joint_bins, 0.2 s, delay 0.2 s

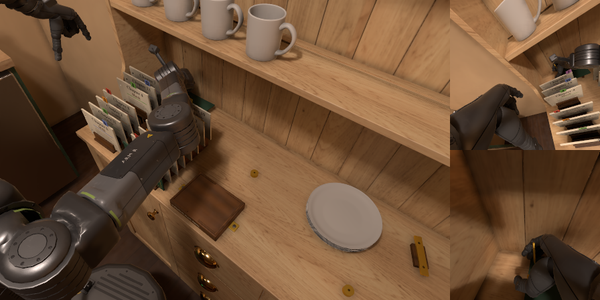R joints 89 7 -106 45 -109 34 -89, 737 -5 66, 21 56 -80, 92 -39 -4, 43, tips 15 18 123, 21 75 125, 4 76 124, -12 88 122, -28 78 109. L joints 117 40 -86 102 80 -88 61, 502 152 307, 0 0 -100, -100 0 0, 72, tips 15 12 123, 15 -105 124, 6 -44 75, -10 -40 67, -21 -39 60. Torso joints 305. Base. Camera -22 -499 726, 61 22 -76, 38 -93 3

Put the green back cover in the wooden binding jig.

129 129 128 130 127 128 129 74 128 128 128 128 128 128 128 128 128 128 128 128 128 128 128 128 128 128 128 128 128 128 190 128 128 128 128 128 128 128 128 128 128 128 128 128 128 128 128 128 128 128
